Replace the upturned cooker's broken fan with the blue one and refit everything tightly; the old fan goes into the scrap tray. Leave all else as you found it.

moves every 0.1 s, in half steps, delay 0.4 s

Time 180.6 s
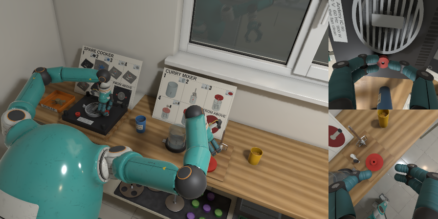C539 R563708451544588518539500408045t500468630i512531631m488530631e528657366 L435741541500600499546500589018t500518629i512484631m488484631e360685535

L500502500498622500500
L500502500498620498500
L500502502498620498500
L500502502498622500500e500500500
L500502502500622500500
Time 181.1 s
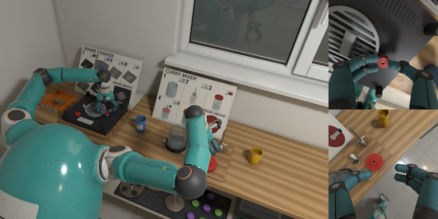C539 R563708451544588518539500408045t500468630i512531631m488530631e528657366 L435741541500600499600500508018t500518629i512484631m488484631e361686535

L500502500500622500500
L500502502498622498500
L500502502498622500500
L500502502498620500500
L502502500498620500500e500498500
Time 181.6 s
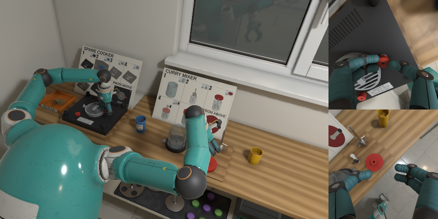C539 R563708451544588518539500408045t500468630i512531631m488530631e528657366 L435741540499600499541500409018t500519629i512484631m488484631e361687535

L502502500498622498500
L500502500498622498500
L500502500498614500500
L502502500500572500500
L502502500500528500500
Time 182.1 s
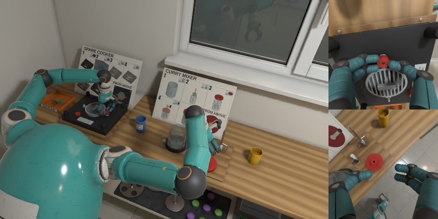C539 R563708451544588518539500408045t500468630i512531631m488530631e528657366 L435741540499600499445499417018t500519629i512484631m488484631e361688536

hold
hold
Lt500491495i500509495m500508495
Lt500497499i500503499m500503499
L502500500t500501500i500499500m500499500
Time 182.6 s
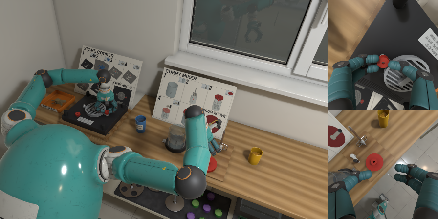C539 R563708451544588518539500408045t500468630i512531631m488530631e528658366 L435741541499600500402499479018t500519629i512484631m488484631e361689536

Lt500502500i500498500m500498500
Lt500504500i500496500m500496500
Li500496500m500496500
Lt500503500
Lt500501500i500498500m500498500
Lt500499500
hold
L500498500
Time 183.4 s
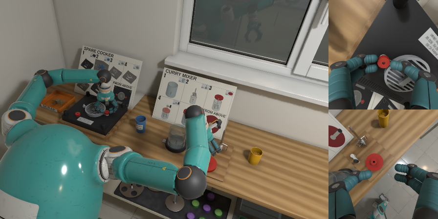C539 R563708451544588518539500408045t500468630i512531631m488530631e528658366 L435741541499600500402499479026t500523629i512480631m488480631e361689536

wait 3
L496482501500498500500t500501500
L490466500500494500500
L476466497500476500500
L460478495500456500500
L452486495502430500500e452482495
L448492494502410500500e450482493
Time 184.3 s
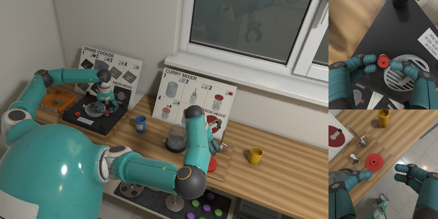C539 R563708451544588518539500408045t500468630i512531631m488530631e528658366 L435739541499600500402499479026t500522629i512479631m488479631e361688536

Re500500500 L448496492500400500500e446488492
L448500494500396500500e449490490
L448500494500396500500
L448496494500396500500
L446500494500396500500
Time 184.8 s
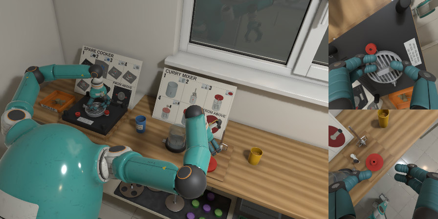C539 R563708451544588518539500408045t500468630i512531631m488530631e528657366 L425733540500600501424500434027t500523629i512479631m488479631e351683534

L448500494500396500500
L450500493500400502500
L448500492500408502500e454482477
L452500495500432500500
L458500495500456500500
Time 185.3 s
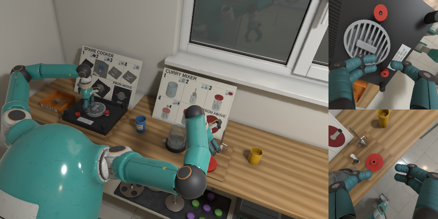C539 R563708451544588518539500408045t500468630i512531631m488530631e528657366 L410733538500600500510500401027t500523629i512479631m488479631e336681531

L476500497500480500500
L492500500500494500500
hold
hold
hold
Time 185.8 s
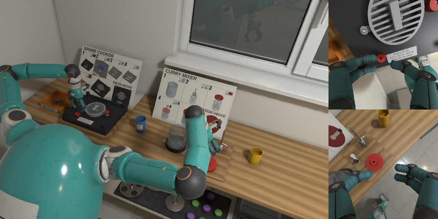C539 R563708451544588518539500408045t500468630i512531631m488530631e528658366 L398733536500600500573500431027t500523629i512479631m488479631e324678525

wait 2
L498516498
L497530497500500502500
L497532497
L498528500
L498526500
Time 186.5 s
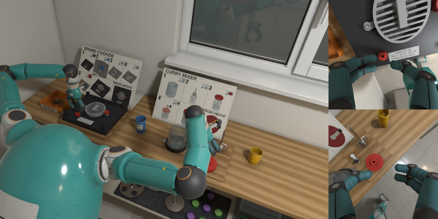C539 R563708451544588518539500408045t500468630i512531631m488530631e528658366 L397733536500600500575500433027t500523629i512479631m488479631e323678525

L500522498
hold
L500504500
hold
Lt500495500i500506499m500505499
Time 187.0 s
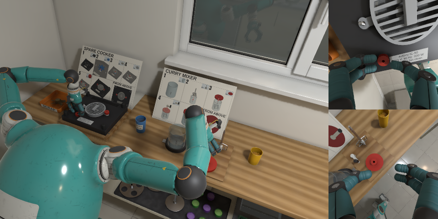C539 R563708451544588518539500408045t500468630i512531631m488530631e528658366 L396741536499600500575500433027t500523629i512479631m488479631e322681525

hold
Lt500495500m500505500
Lt500497500i500505500m500505500
Lt500502500i500501500m500505500
Lt500498498i500503498m500503498
Lt500492495i500507496m500506496
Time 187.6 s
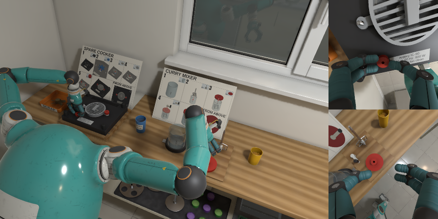C539 R563708451544588518539500408045t500468630i512531631m488530631e528658366 L396742536499600500575500433020t500520629i512483631m488482630e322681525

Lt500491495
hold
Lt500490496i500508497m500507497
hold
Lt500490495i500509496m500508496
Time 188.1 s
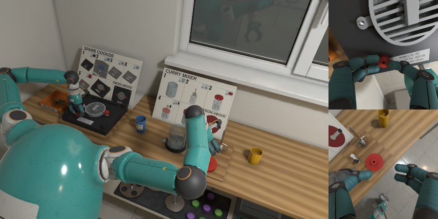C539 R563708451544588518539500408045t500468630i512531631m488530631e528658366 L396742536499600500575500433018t500519629i512484630m488485630e322681525

Lt500489494i500510495m500509495
L500494500t500488493i500511494m500510494
L500480500t500487493i500512494m500511494
L502472502500490500500
L501474506500472500500
L502480511500446500500
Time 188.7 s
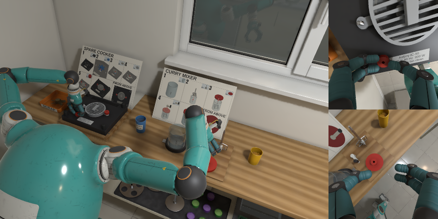C539 R563708451544588518539500408045t500468630i512531631m488530631e528658366 L396742536499600500575500433017t500519629i512484631m488485631e322681525

L503484515502422500500
L504486517502406502500e506486501
L504488517502398502500
L506490520502394500500
L505494522502394500500
